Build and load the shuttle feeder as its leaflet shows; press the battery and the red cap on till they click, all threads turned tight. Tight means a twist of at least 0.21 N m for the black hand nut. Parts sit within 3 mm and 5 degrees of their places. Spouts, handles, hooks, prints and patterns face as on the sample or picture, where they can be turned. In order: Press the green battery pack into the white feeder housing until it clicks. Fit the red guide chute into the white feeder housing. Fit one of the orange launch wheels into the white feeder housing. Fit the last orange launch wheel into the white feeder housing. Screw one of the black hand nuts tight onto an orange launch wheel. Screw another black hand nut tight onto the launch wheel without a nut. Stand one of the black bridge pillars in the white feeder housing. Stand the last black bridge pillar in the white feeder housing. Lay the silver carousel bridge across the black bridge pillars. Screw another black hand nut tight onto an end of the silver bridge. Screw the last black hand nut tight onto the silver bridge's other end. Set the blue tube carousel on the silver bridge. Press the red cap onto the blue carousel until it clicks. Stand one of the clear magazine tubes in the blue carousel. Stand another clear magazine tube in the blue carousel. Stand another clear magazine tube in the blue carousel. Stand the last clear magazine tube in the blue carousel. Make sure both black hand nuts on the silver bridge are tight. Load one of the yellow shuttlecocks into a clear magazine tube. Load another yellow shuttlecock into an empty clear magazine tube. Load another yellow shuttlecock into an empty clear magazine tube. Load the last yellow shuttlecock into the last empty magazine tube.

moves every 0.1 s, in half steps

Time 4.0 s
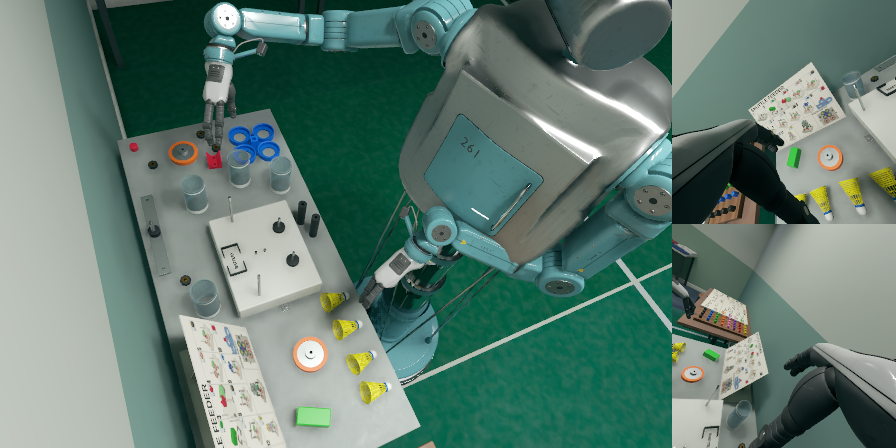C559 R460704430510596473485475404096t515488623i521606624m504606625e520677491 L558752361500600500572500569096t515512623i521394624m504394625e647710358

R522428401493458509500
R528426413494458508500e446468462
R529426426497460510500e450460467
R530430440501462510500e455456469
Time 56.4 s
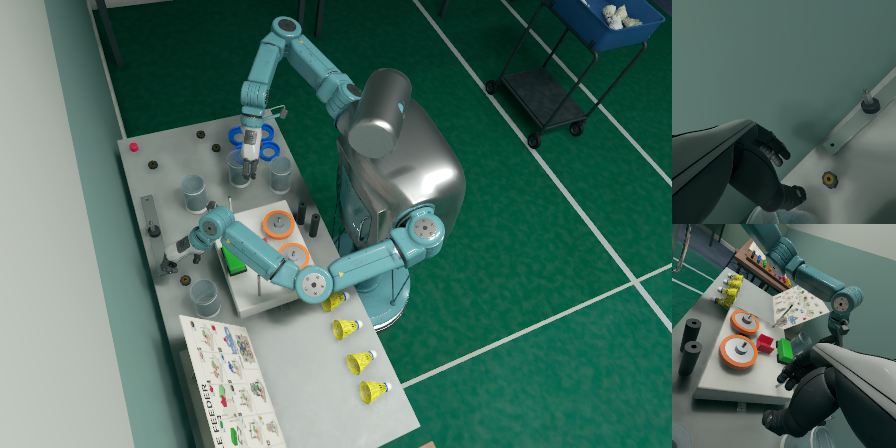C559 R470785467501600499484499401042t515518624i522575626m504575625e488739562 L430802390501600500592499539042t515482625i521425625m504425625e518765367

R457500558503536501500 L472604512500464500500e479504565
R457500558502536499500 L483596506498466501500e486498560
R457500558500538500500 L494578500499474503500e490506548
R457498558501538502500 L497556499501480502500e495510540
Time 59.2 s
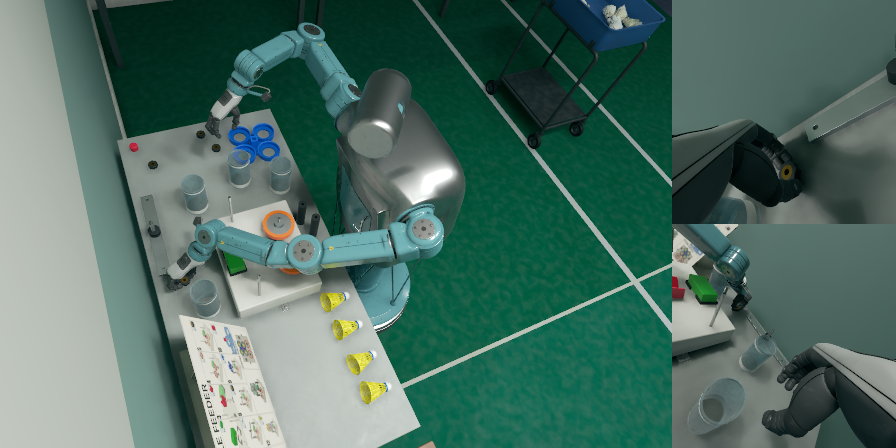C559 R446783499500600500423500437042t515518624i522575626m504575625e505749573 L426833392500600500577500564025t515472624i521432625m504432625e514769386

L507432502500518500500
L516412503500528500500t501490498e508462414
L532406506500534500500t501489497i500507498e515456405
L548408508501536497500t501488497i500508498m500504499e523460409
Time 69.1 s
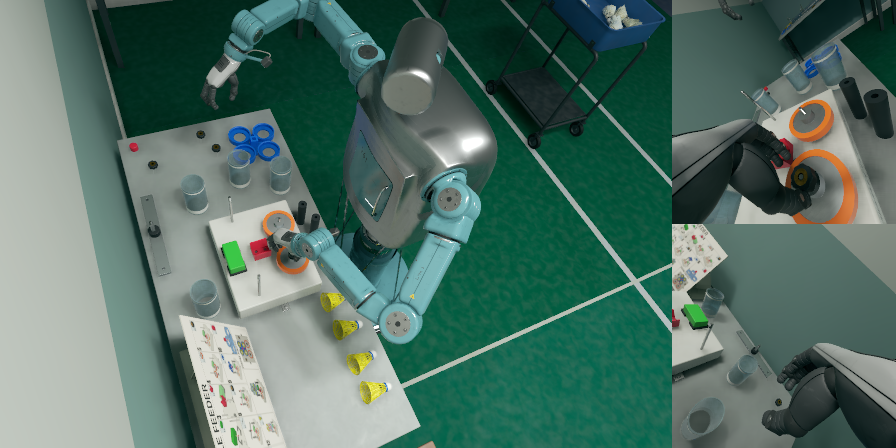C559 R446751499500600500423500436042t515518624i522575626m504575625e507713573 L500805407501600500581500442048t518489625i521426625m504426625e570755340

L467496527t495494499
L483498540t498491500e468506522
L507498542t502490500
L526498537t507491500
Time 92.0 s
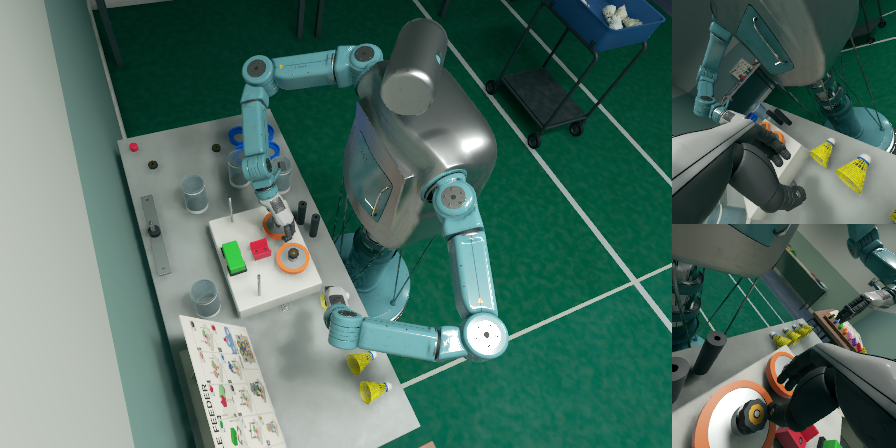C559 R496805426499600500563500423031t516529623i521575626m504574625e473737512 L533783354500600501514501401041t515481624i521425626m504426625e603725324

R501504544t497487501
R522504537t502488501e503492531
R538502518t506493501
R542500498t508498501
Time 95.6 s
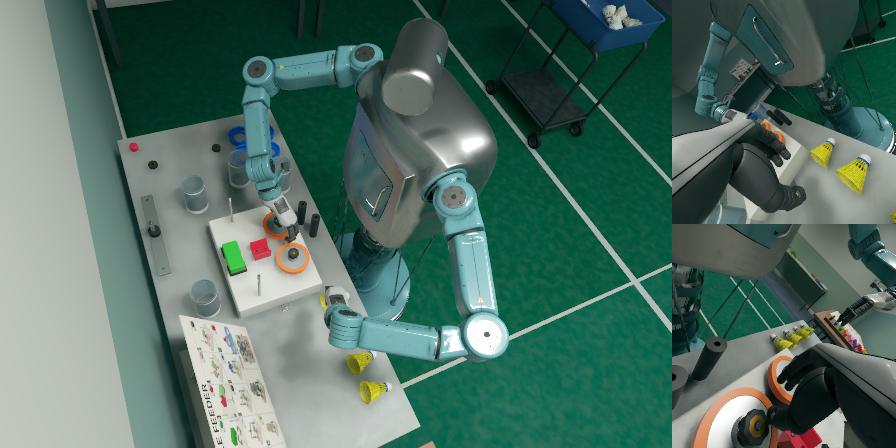C559 R498805426500600499564500423034t513525623i521575626m504574625e473737511 L534783354500600501514501401041t515481624i521425626m504426625e603725324

R483506517t499477501
R498500501500500500500t500475501
R502500499t501472500
Rt502474500
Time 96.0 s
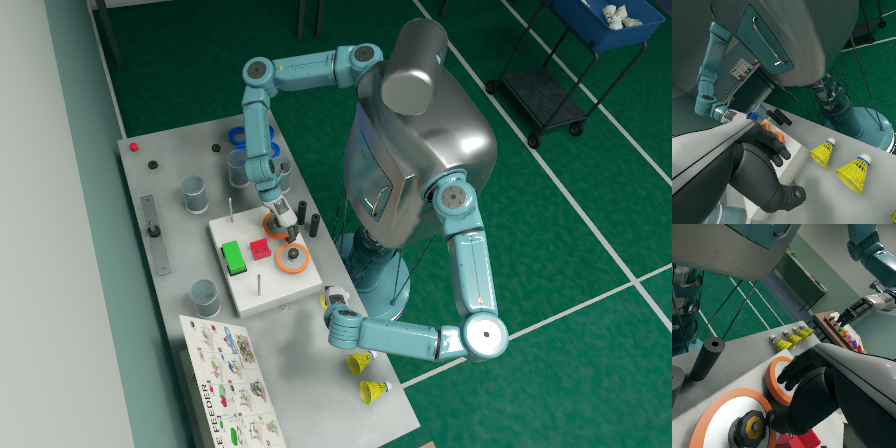C559 R498804425500600499564499423041t511519624i521575626m504574625e473737511 L533783354500600501514501401041t515481624i521425626m504426625e603725324

Rt504478499
Rt507487499
Rt508488500
Rt509490500
Rt510492500
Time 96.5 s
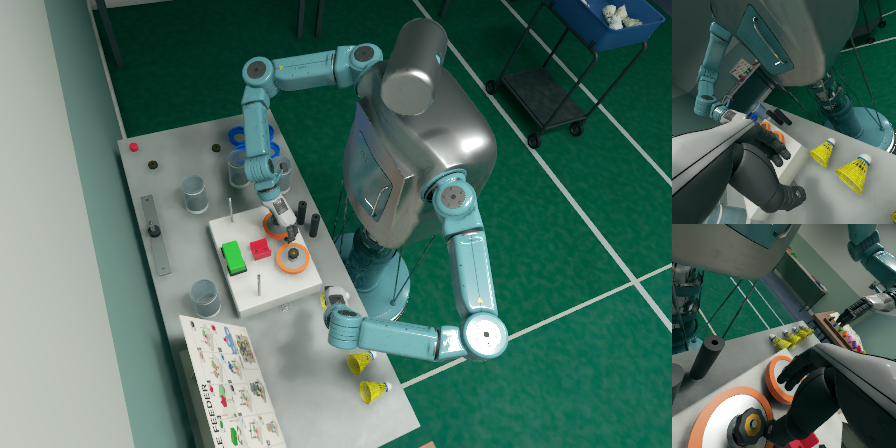C559 R498804425500600499564499423049t510511624i521575626m504574625e473737511 L533783354500600501514501401041t515481624i521425626m504426625e603725324

R495506504t511493500
R481510494t512494501
R469514492t511495501
R465512510502502499500t507497500
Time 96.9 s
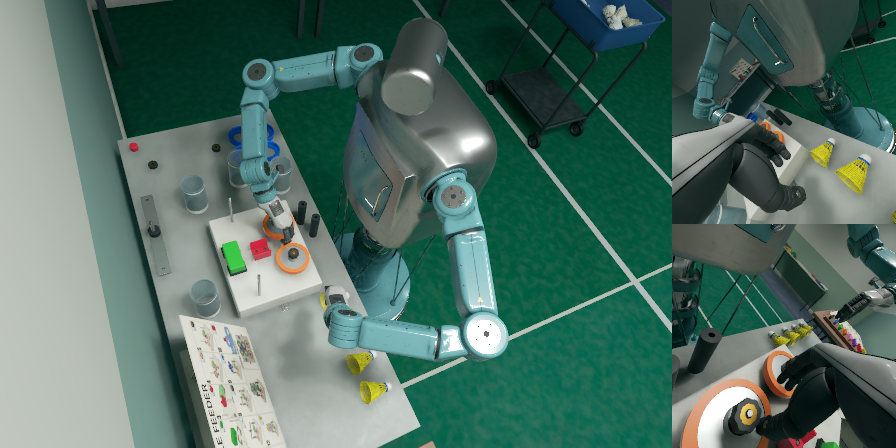C559 R495805424500600499564500423051t517509625i521575626m504574625e474738509 L533783354500600500514500401041t515481624i521425626m504426625e603725324

R472502527t502502500
R483498540500502500500t495510500
R498500543t494511500
R516504539500502500500t495509499e502492535
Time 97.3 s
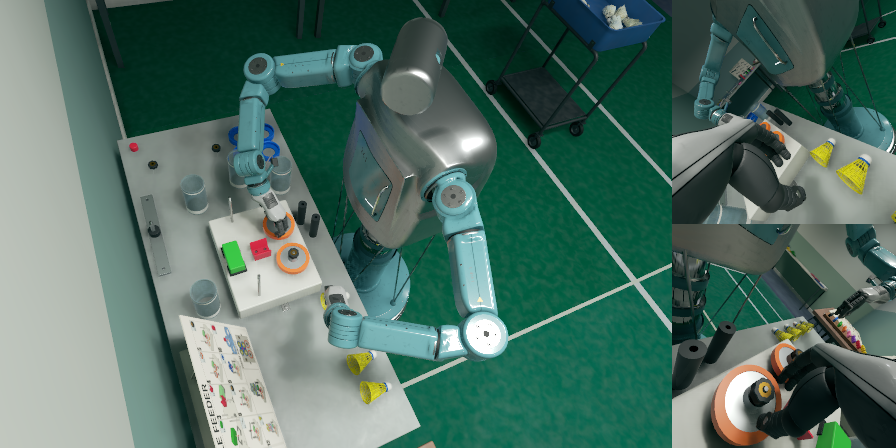C559 R490806431500600500563500423045t518514625i521575626m504574625e474738516 L533782354500600500514500401041t515481624i521425626m504426625e603725324

R525504529
R518500515
Rt499501500
hold
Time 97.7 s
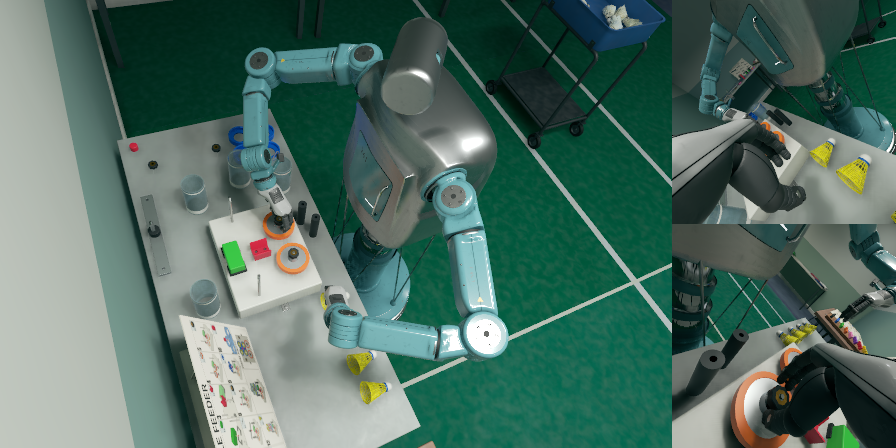C559 R494807435500600500563500422041t515519624i521575626m504574625e474737520 L533783354500600500514500401041t515481624i521425626m504426625e603725324

hold
Rt500502500i500494499m500496500
Rt500504500i500493499m500495500
R500498500t500504500i500494500
Rt500504500i500496500m500495500
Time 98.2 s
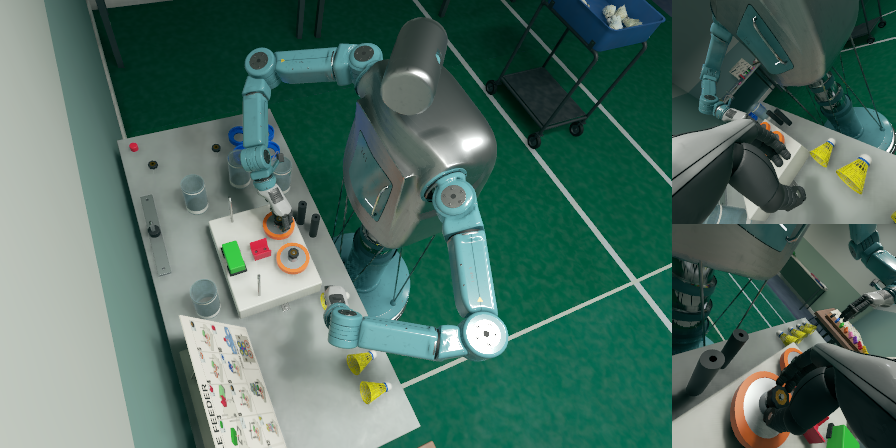C559 R494807435500600500563500422032t515522624i521568625m504570625e474737520 L533783354500600500514500401041t515481624i521425626m504426625e603725324

Rt500499500i500496500m500495500
Ri500495500m500495500
Ri500495500m500495500
Ri500498500m500495500
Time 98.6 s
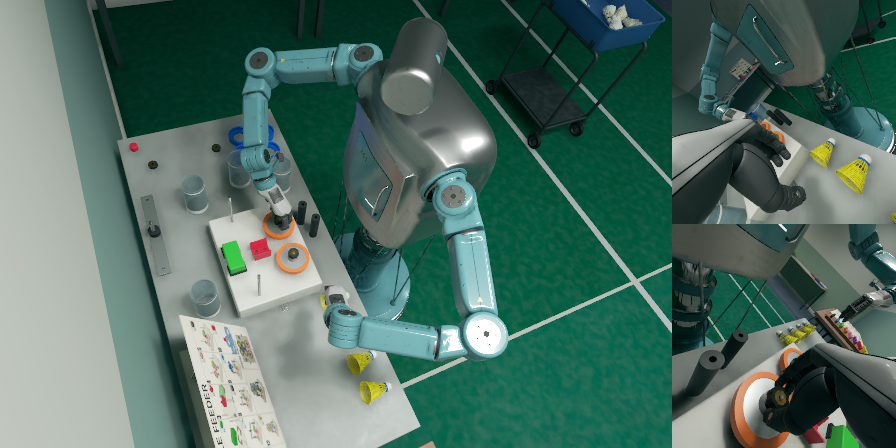C559 R494806435500600500563500422029t515521624i521564626m504565625e474737520 L533783354500600500514500401041t515481624i521425626m504426625e603725324

R500500500500504500500i500501500m500495500
R500502500500518500500t500502500i500498500m500499500
R498502501500532500500t501514497i499490497m500497498
R499500503500538500500t502523495i499484495m500494497
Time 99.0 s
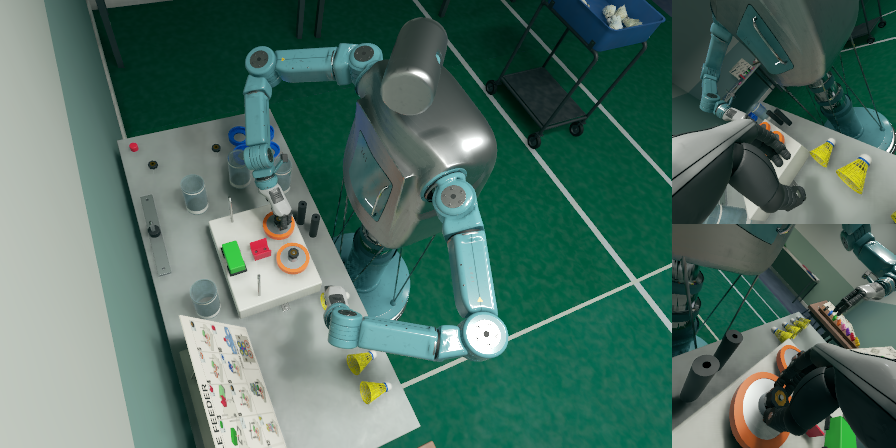C559 R494806435500600500555500417027t515521624i521563626m504562626e475737522 L533783354500600500514500401041t515481624i521425626m504426625e603725324

R499500503500538500500m501493497
R498500501500538500500t503521494i499485494m501491496
R497500499500538500500t505524493i499484494m501489496
R497500499500538500500t507526492i498483493m500488495
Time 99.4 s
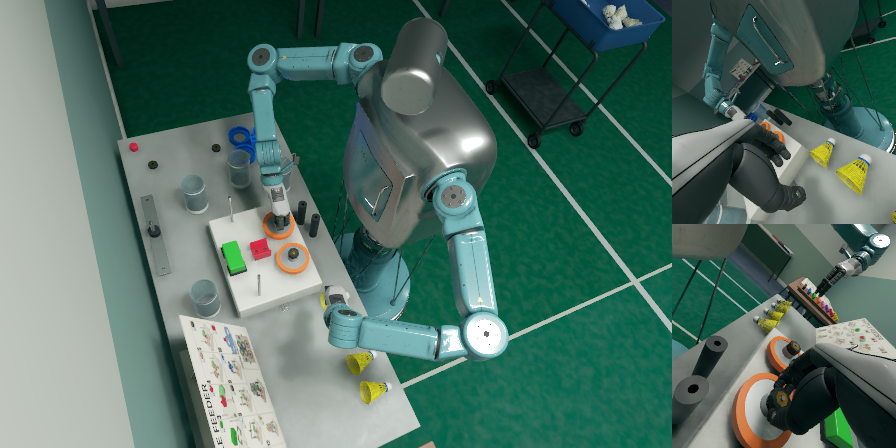C559 R494807435500600500527500404023t511525624i522561625m505563625e476738526 L533783354500600500514500401041t515481624i521425626m504426625e603725324

R496500499500534500500e508514512
R496500499500526500500t510526492
R496500501500518500500
R494498502500516500500
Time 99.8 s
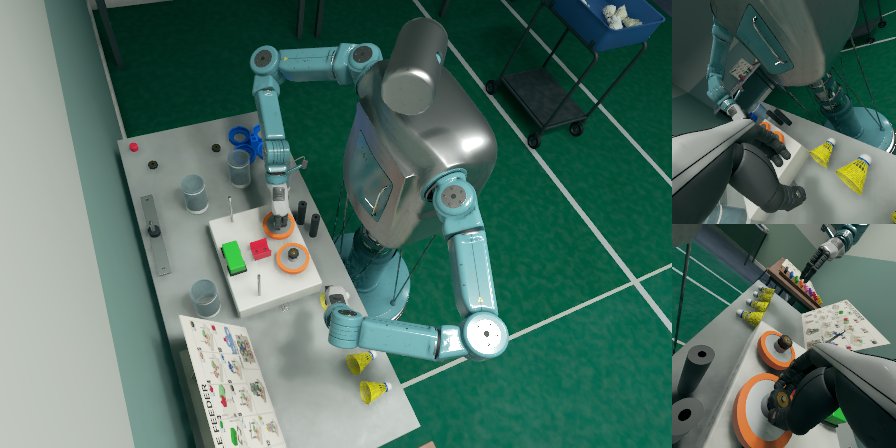C559 R495807435501600500510500400022t510525624i521560625m504564625e477741528 L533782354500600500514500401041t515481624i521425626m504426625e603725324

R494500500501514502500
R494500500501514502500t512526492i499484494
R494498502500514500500
R494500502500514500500
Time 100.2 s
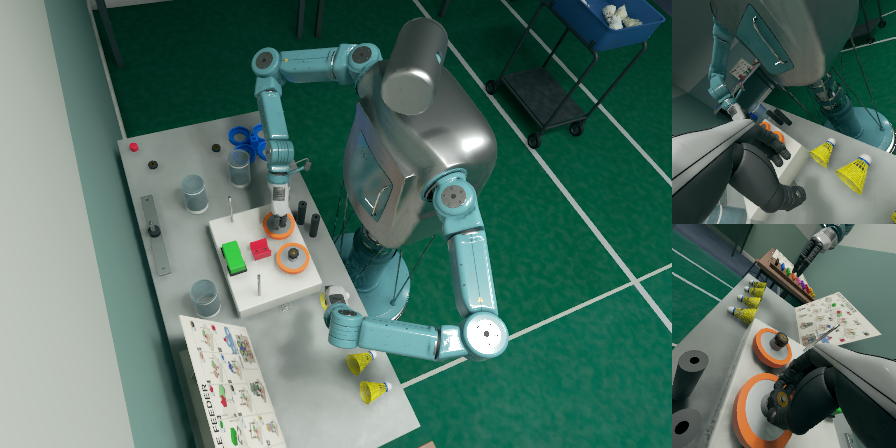C559 R494807435501600499499499400023t512525624i521560625m504564626e479743529 L533783354500600500514500401041t515481624i521425626m504426625e603725324

R496500501501514502500
R496500501501514502500
R494500502500516500500
R494500502500516500500t512527491
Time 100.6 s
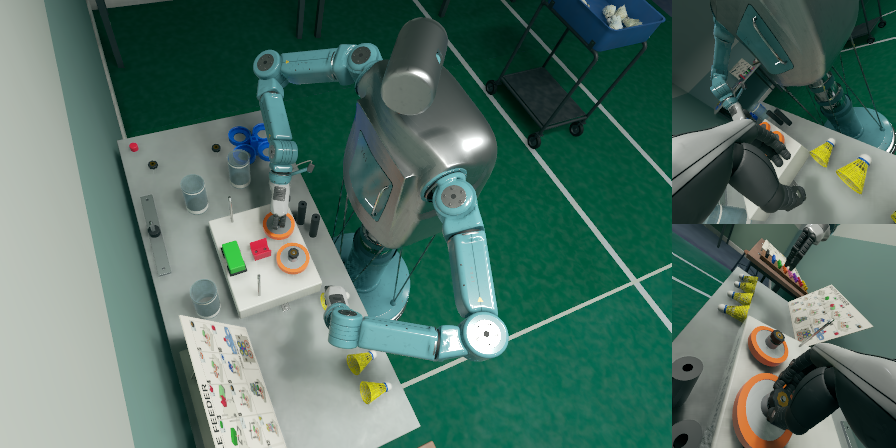C559 R494807435501600499490499400022t512525624i522560625m504564626e480745529 L533783354500600500514500401041t515481624i521425626m504426625e603725324

R494500502501514502500
R500500500500498500500
hold
hold
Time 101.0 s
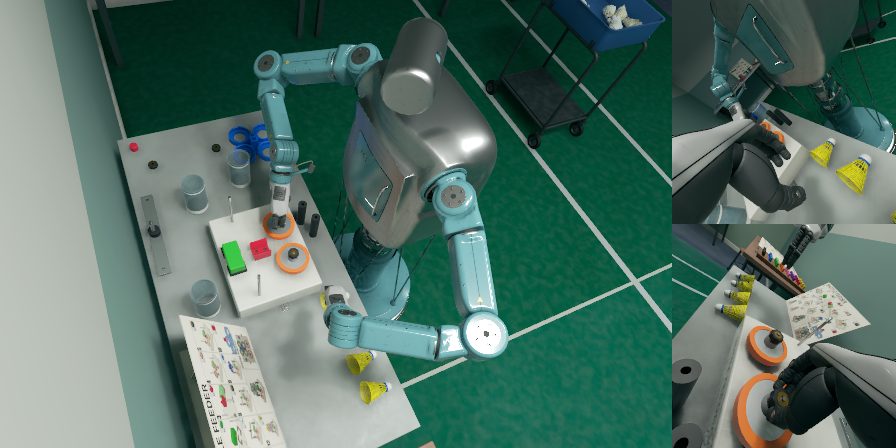C559 R495807435501600499489499401022t513525624i522560625m504564626e480746529 L533783354500600500514500401041t515481624i521425626m504426625e603725324

hold
hold
R498498501t510520494i498488495m501491496 L499504520500504500500
R498496501t503507499i499496499m500497499 L494510543500506500500
R498494501t500499500i500501500m500501500 L491516569500510500500
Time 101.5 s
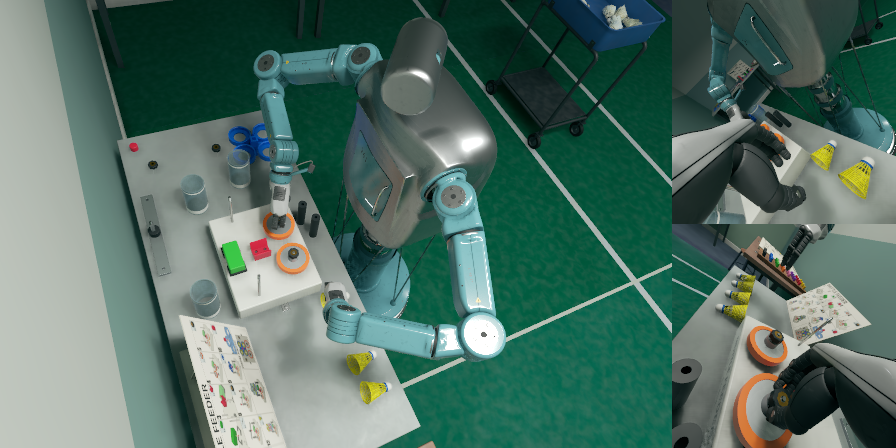C559 R495806435501600499489499401023t513524624i522561625m504564626e480745529 L533784359500600500512500401041t515481624i521425626m504426625e601726324

R498490501t500499500i500501500m500501500 L488518591500514500500
R498476501t500498500i500501500m500501500 L488518604500516500500
R499464503500502500500t500498500i500501500m500502500 L487518607500518500500
R490454512500508500500t501495500i500506500m500506500 L487518607500518500500e429532515
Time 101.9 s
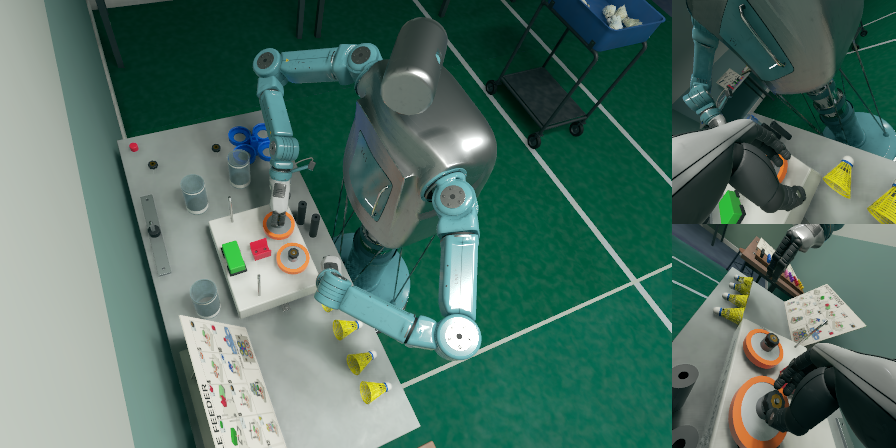C559 R494803435501600499488499401027t512522624i522563626m503566626e479744530 L531787377500600500502500400041t515481624i521425626m504426625e590733325

R476450528500518500500t502499500m500504500 L488518608500516500500e425532521
R458458549500526500500t502495500i499510500m500507499 L488518608502516499500e421536528
R443466567500532500500t501493500i499512500m501509499 L488518608503518501500e417540536
R436472576502534499500t501495500 L487520607501518502500e414538546
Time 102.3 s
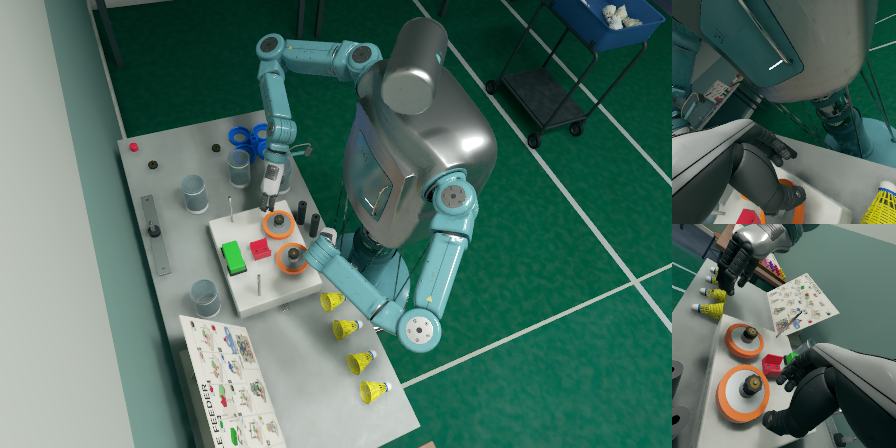C559 R486793445500600499471499404043t514517624i522574626m504575625e481737541 L527792403500600500487500401041t515481624i521425626m504426625e573741331

R435478579502534499500 L487520607500516500500
R434480577500536500500 L487520607500516500500
R435484579500536500500 L487524607500518500500
R435484579502534499500 L488528602501516502500
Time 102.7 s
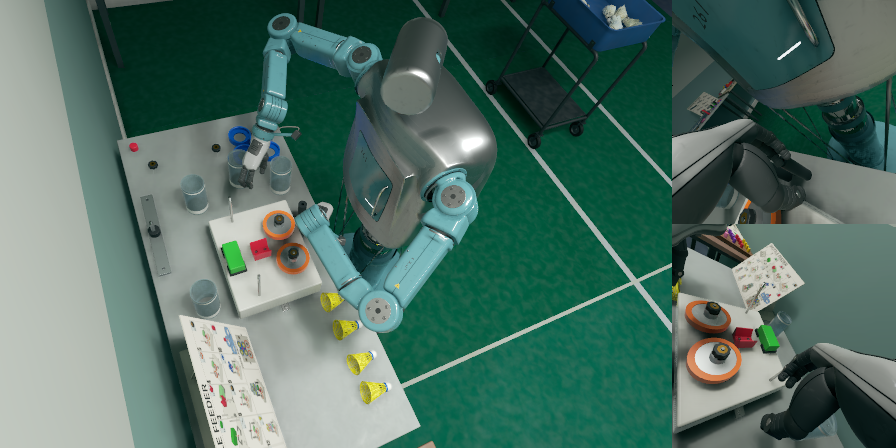C559 R473788460500600499449499414050t515514624i521579626m504579625e489730555 L525796424500600500476500403041t515481624i521425626m504426625e554748345

R434482577503534501500 L489532593501516502500
R435482574501534502500 L493532568502512499500
R440482570500532500500 L496530542502508499500
R454486555500524500500 L498518518501504502500
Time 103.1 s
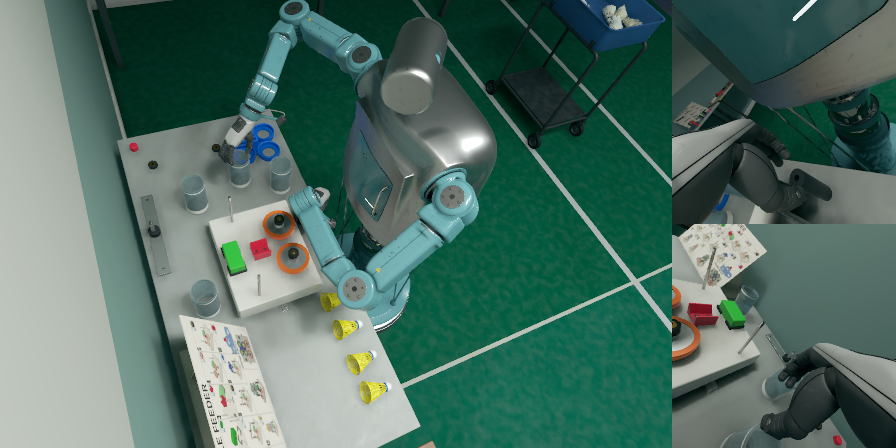C559 R458784478500600499427500431050t515514624i521579626m504579625e496724564 L523803442501600500466500406041t515481624i521425626m504426625e545754358

R469488537500516500500 L499506504
R483494519502510499500
hold
hold
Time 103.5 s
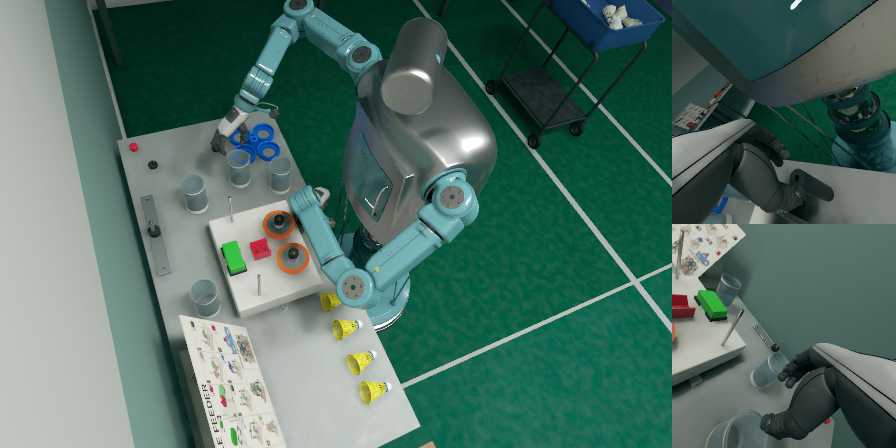C559 R453783483501600500422500438050t515514624i521579626m504579625e498722566 L523804442500600500465500406041t515481624i521425626m504426625e545754359

hold
L500512500
L498526501
L498536501
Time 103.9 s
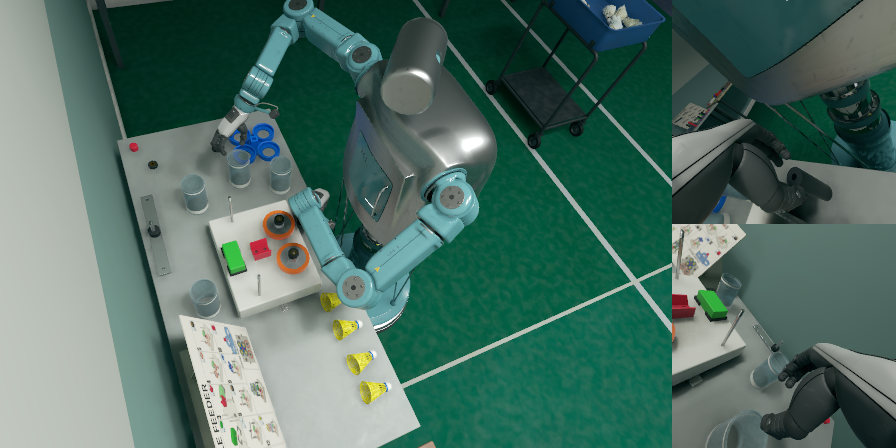C559 R453783483500600500422500438050t515514624i521579626m504579625e497722566 L522807442500600500465500406041t515481624i521425626m504426625e546756359

L498540501t500497500i500504499m500502500
L500536500t500495500i500506499m500504500
L500526500t500495500i500505500m500504500
Lt500496500i500504500m500504500
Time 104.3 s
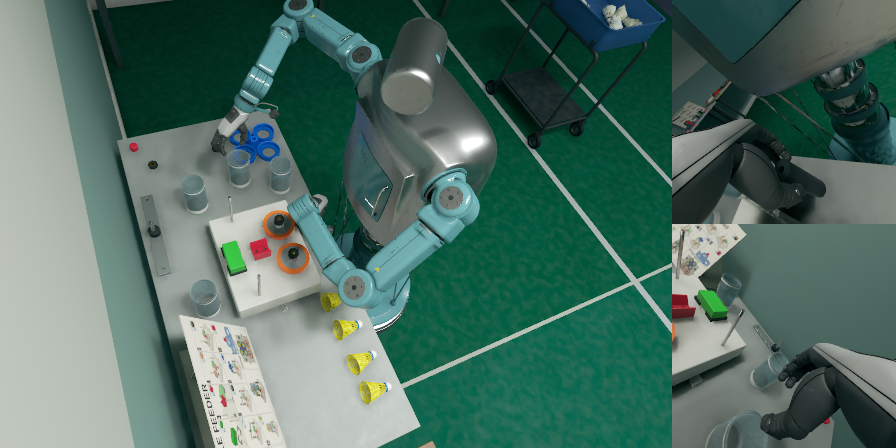C559 R453783483500600500422500438050t515514624i521579626m504579625e497722566 L522814442500600500465500406033t515477624i521430625m504429625e547759361

Lt500496500i500504500m500504500
L500500500i500504500m500504500
Lt500496500i500504500m500504500
Lt500496500i500504500m500504500
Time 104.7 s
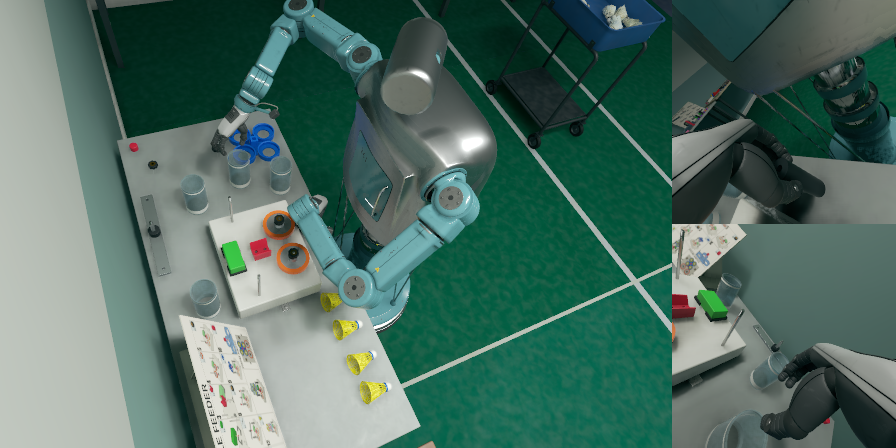C559 R453783483500600500422500438050t515514624i521579626m504579625e497722566 L522815442500600500465500406025t516473624i521434625m504434625e547759361

Lt500496500i500504500m500504500
Lt500501500i500499500m500504500
Lt500498500i500501500m501500500
Lt500490497i500505498m500501499
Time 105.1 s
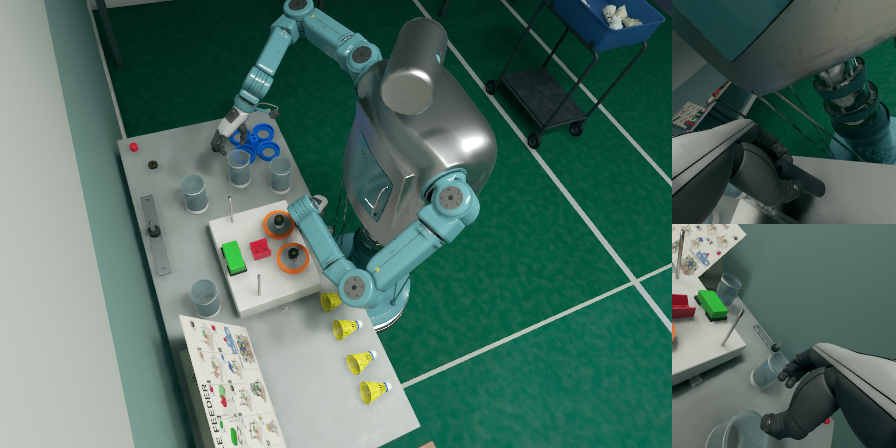C559 R453783483500600500422500438050t515514624i521579626m504579625e497722566 L522815442500600500465500406022t516473625i521435625m504436625e547759361

Lt501483495i500510497m500503498
L500498500t501485496
L500480500m500505498e492486494
L500458500
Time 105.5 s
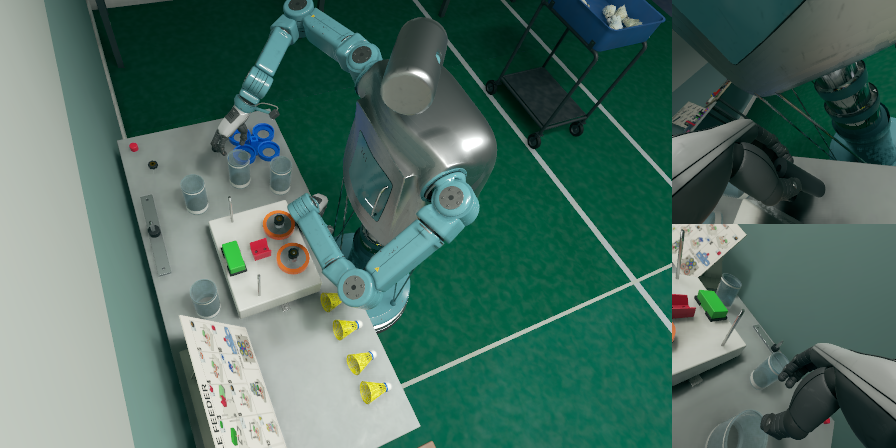C559 R453783483500600500422500438050t515514624i521579626m504579625e497722566 L522812442500600500465500406019t515470624i522436625m504436625e547758360

L499432496i499509497
L492412488t501485496i499510497m501506498
L481406471t502483495i499511497
L472412451t502482494i499512496
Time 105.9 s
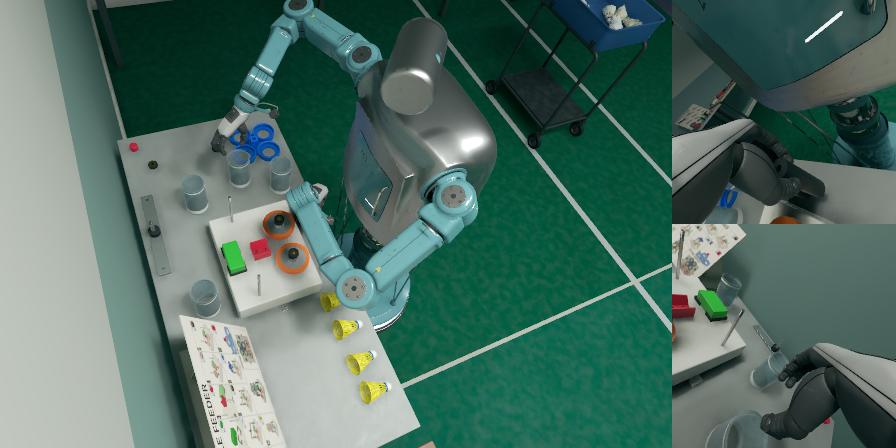C559 R453783483500600500422500438050t515514624i521579626m504579625e497722566 L520793438500600500465500406019t515470624i521437625m504436625e544750356

L462420437m500507497
L458428430
L454436425
L453442423
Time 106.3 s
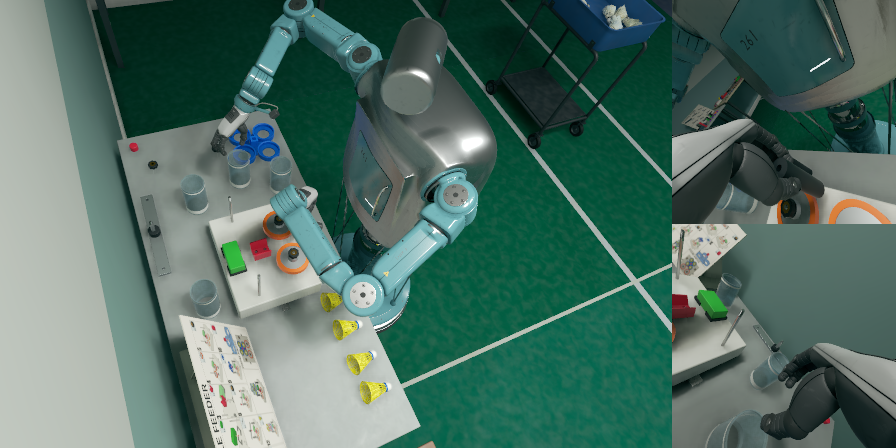C559 R453783483500600500422500438050t515514624i521579626m504579625e497722566 L510778422500600500465500406019t515470624i521437625m504436625e545740349

L452446419e504458475
L451448418e503458480
L451452416e500462487
L449456416e497466492
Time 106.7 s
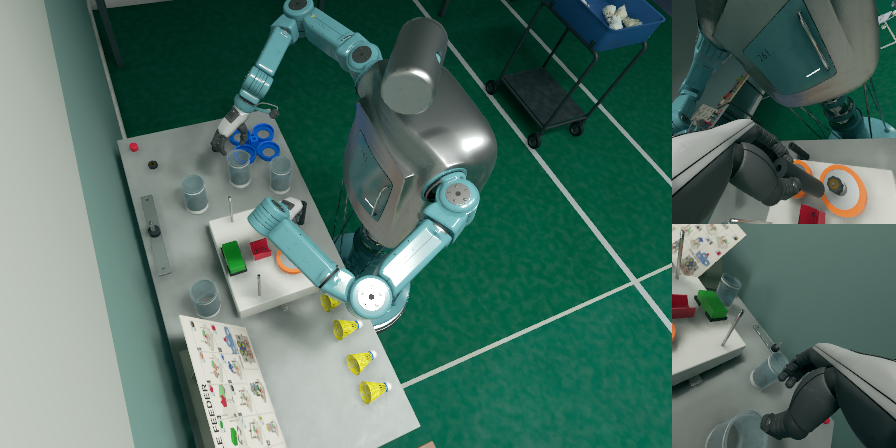C559 R453783483500600500422500438050t515514624i521579626m504579625e498722566 L500767404500600500465500406019t515470624i521437625m504436625e545732344

L448460415e492468496
L448462415500500500500e488468502
L448468415e484468508
L452476419
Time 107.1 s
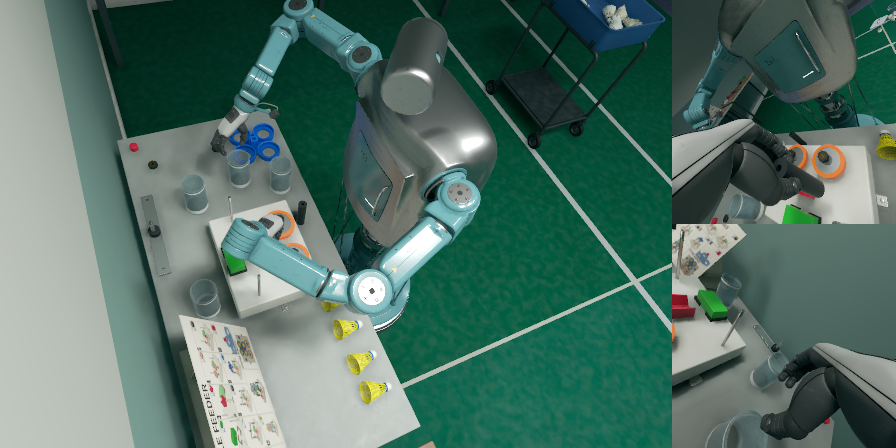C559 R453783483500600500422500438050t515514624i521579626m504579625e497722566 L490760388500600501465501406019t515470624i521437625m504436625e543725345

L462492437
L474506458
L487510481
L496504495
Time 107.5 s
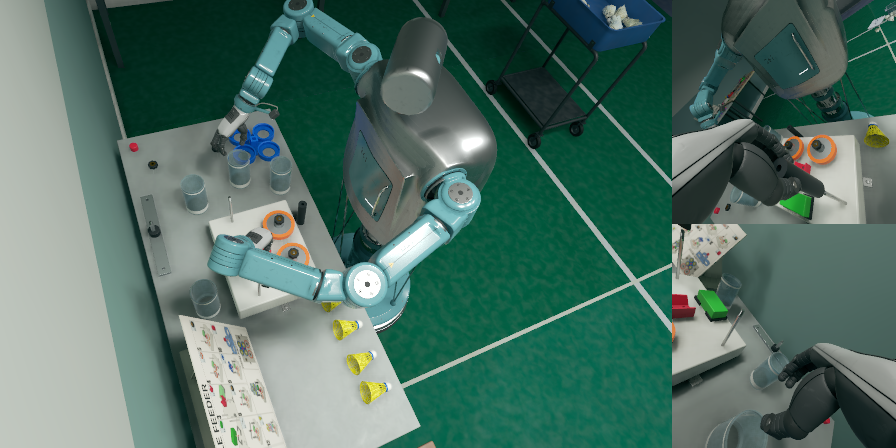C559 R453783483500600500422500438050t515514624i521579626m504579625e497722566 L484760378500600501465501406019t515470624i521437625m504436625e540723347

hold
hold
L499510498
L499520496
L501530497
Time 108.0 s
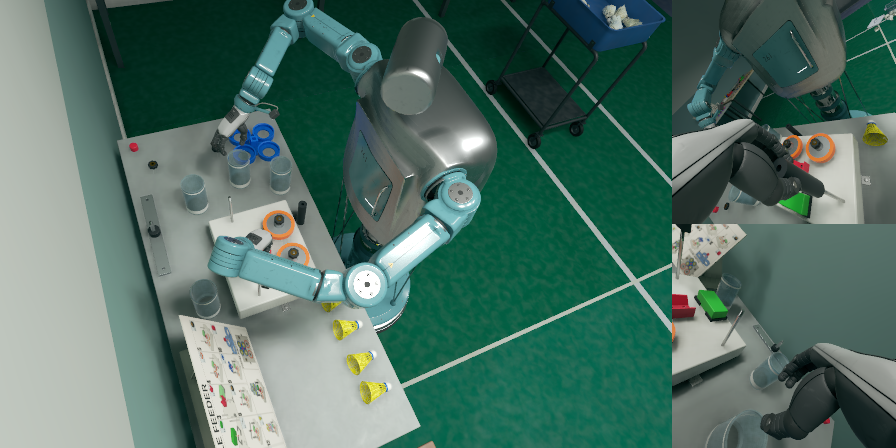C559 R453783483500600500422500438050t515514624i521579626m504579625e497722566 L484762378500600500465500406019t515470624i521437625m504436625e540724347

L500536500
L500550500
L500562500
L500568500
